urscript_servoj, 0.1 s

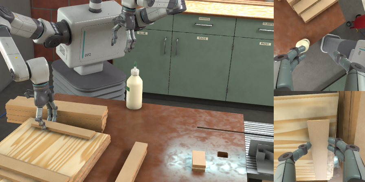R joints -17 124 6 82 -51 66 49, 580 -508 68, 9 6 -99, -59 81 0, 41, tips 0 -29 145, 12 29 146, -12 29 147. L joints 130 9 -90 70 -54 99 -105, 471 -93 290, -13 -14 -98, -98 -14 15, 74, tips 0 46 145, 12 -45 147, -12 -45 146. Torso joints 191. Camera 2029 -1092 961, -74 52 -44, 56 83 3
servoj([-0.2942, 2.1654, 0.1011, 1.4354, -0.8887, 1.1532, 0.8575]) # right
rq_move(171) # right
set_thumb([0.000, -0.029, 0.145]) # right
set_index([0.012, 0.029, 0.146]) # right
set_middle([-0.012, 0.029, 0.147]) # right
servoj([2.2677, 0.1544, -1.5706, 1.2234, -0.9454, 1.7283, -1.8345]) # left
rq_move(105) # left
set_thumb([0.000, 0.046, 0.145]) # left
set_index([0.012, -0.045, 0.147]) # left
set_middle([-0.012, -0.045, 0.146]) # left
set_torso([0.191])

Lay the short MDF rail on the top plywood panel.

servoj([-0.2941, 2.1611, 0.0987, 1.4403, -0.8921, 1.1455, 0.8587]) # right
rq_move(201) # right
set_thumb([0.000, 0.004, 0.130]) # right
set_index([0.012, 0.001, 0.137]) # right
set_middle([-0.012, 0.000, 0.136]) # right
rq_move(104) # left
set_middle([-0.012, -0.046, 0.146]) # left
